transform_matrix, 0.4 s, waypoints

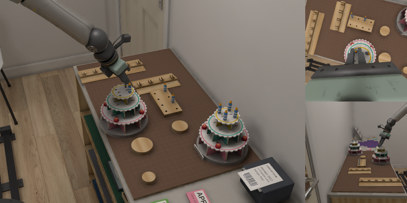R 612 -87 191, 44 16 -88, 33 -94 0, 11. Base. Camera 268 -1200 1004, 30 73 -62, 93 -37 1
matrix: 0.832 0.335 0.443 0.612 0.294 -0.942 0.159 -0.087 0.471 -0.002 -0.882 0.191; gripper: 0.011
base: 0.000 0.000 0.000

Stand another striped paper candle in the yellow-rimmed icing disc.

matrix: 0.832 0.334 0.442 0.612 0.294 -0.942 0.159 -0.087 0.470 -0.003 -0.883 0.187; gripper: 0.008
